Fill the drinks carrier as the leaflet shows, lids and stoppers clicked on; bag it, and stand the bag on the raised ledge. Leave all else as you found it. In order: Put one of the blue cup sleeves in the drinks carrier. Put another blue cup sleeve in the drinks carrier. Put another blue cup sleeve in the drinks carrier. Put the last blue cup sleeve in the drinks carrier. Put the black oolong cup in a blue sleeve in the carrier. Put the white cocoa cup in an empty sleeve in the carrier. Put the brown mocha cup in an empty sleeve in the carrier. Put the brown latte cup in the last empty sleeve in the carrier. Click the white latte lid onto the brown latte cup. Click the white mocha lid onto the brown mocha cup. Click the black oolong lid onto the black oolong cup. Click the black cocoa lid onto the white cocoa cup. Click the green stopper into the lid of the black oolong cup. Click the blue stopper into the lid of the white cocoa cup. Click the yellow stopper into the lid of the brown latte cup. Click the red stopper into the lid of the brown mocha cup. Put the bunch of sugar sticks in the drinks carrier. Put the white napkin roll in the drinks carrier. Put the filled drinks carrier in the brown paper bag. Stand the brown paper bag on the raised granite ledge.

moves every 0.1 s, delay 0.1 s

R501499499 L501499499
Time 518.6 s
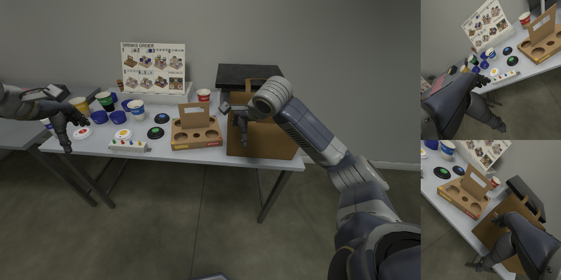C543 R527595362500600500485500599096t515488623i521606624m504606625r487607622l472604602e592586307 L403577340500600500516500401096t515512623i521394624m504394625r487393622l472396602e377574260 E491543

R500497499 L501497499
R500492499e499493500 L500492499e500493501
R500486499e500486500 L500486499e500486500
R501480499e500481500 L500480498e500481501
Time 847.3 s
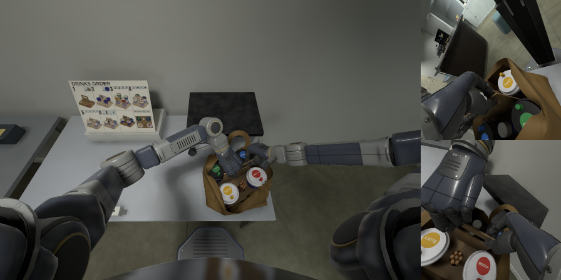C556 R543661331482598490452500588000t516539624i524552626m507552625r490541557l479541552e615557286 L521661319518598510453500588000t515460624i523448626m507447626r490458556l478458551e437608299 E500556

R499498498r500501499
hold
hold
hold
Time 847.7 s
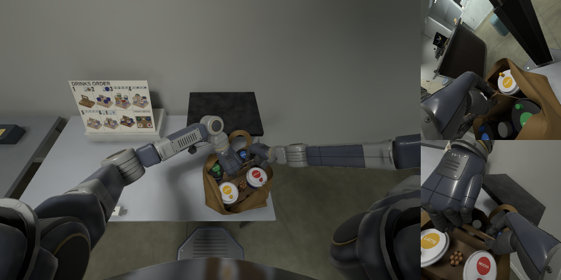C556 R543660330481598490455500589000t515539624i524552626m507552625r490543556l478542551e615558285 L520660319519598510455499589000t515460624i523448626m507447626r490457556l478458551e437607300 E500556

hold
R499498497
hold
hold
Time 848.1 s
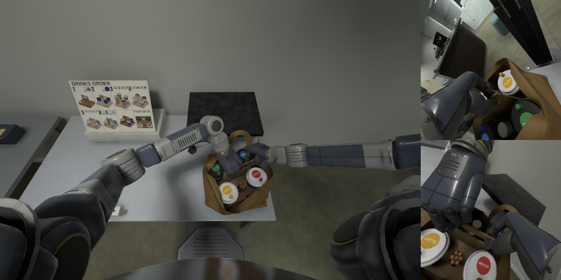C556 R543660330481598490455500589000t515539624i524552626m507552625r490543556l478542551e616558284 L520660319519598510455499589000t515460624i523448626m507447626r490457556l478458551e437607300 E500556

hold
hold
L499497499
hold
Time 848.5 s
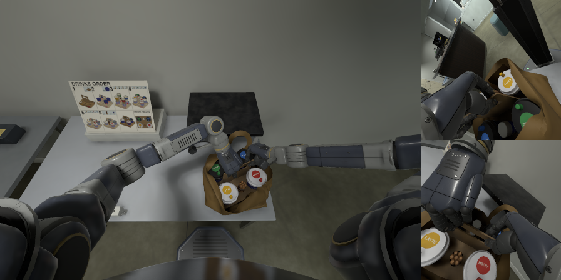C556 R543660330481598490455500589000t515539624i524552626m507552625r490543556l478542551e616558284 L520660319518598510455499589000t515460624i523448626m507447626r490457556l478458551e437607300 E500556

hold
hold
hold
R498498498
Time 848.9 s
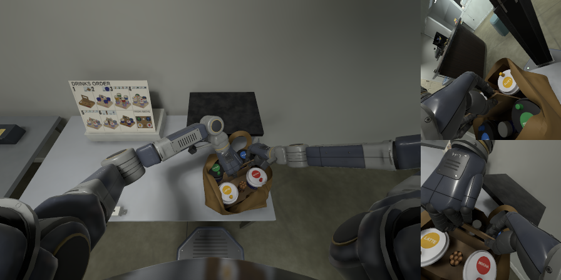C556 R543660330481598490455500589000t515539624i524552626m507552625r490543556l478542551e616558284 L521660319518598510455499589000t515460624i523448626m507447626r490457556l478458551e437607300 E500556

R498497498
R499493496500503500500m498485491 L498493500500503500500
R500489495500506500500 L497488502500506500500
R501487494500507500500 L497485502500507499500
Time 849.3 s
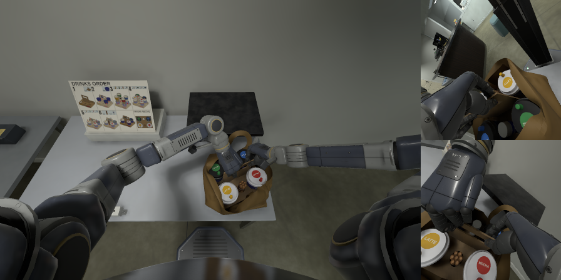C556 R543660330481598491457500590000t515539624i524552626m507552625r490543556l478542551e616558283 L520660319518598509457500590000t515460624i523448626m507447626r490457556l478458551e438606300 E500556

R501486494500508499500 L498485502500508499500
R500486495500508499500 L497486502500508500500
R500487495500507500500 L497486502500508500500
R500488495500507500500 L497487503500508500500
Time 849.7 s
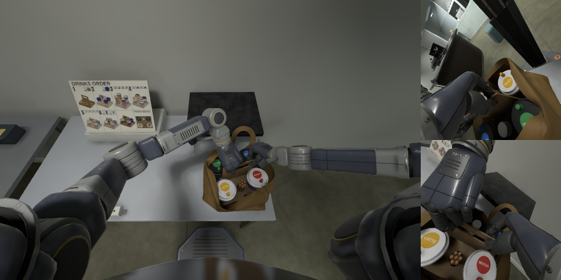C556 R543654328480598493468500595000t516539624i524552626m507552625r490543556l478542551e619558279 L520654321520598507468500595000t515460624i523448626m507447626r490457556l478458551e440603304 E500556

R500487495500507500500e502497495 L498487503501507500500
R500487494500508500500e501496497 L498486502501507500500
R499487494500508499500e502500496 L498486502500508500500e504495504
R499487494500507499500e502501496 L498486502500508500500e507488509
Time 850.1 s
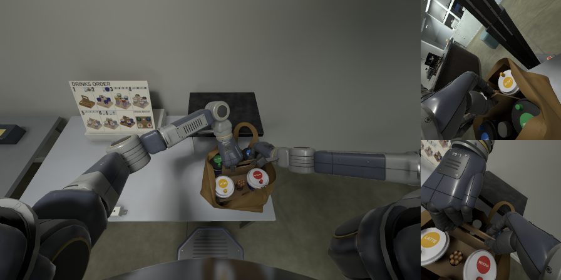C556 R544650327479598496480500598000t516539624i524552626m507552625r490543556l478542551e621558275 L519650322521598504479500598000t515460624i523448626m507447626r490457556l478458551e443599307 E500556

R499487495500506500500e501499497 L498487502500507500500e506484509
R499492496500504500500e500497500 L498491501500504500500
hold
L498497499501500500500
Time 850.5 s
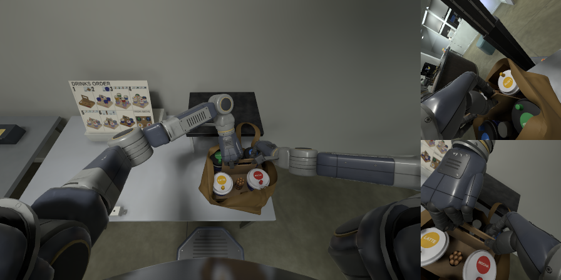C556 R544646326479598498490500599000t516539624i524552626m507552625r490543556l478542551e622559272 L519645323521598502489501599000t515460624i523448626m507447626r490457556l478458551e445595310 E500556

hold
hold
hold
hold
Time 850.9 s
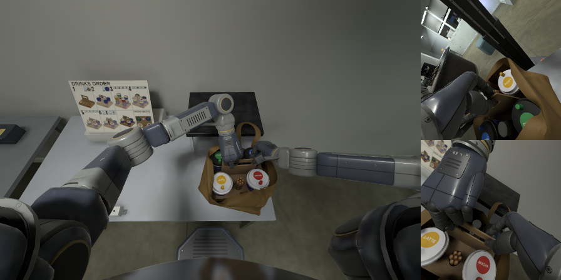C556 R544646326479598498490500599000t516539624i524552626m507552625r490543556l478542551e622559272 L519645323521598502489500599000t515460624i523448626m507447626r490457556l478458551e445595310 E500556

hold
hold
hold
hold
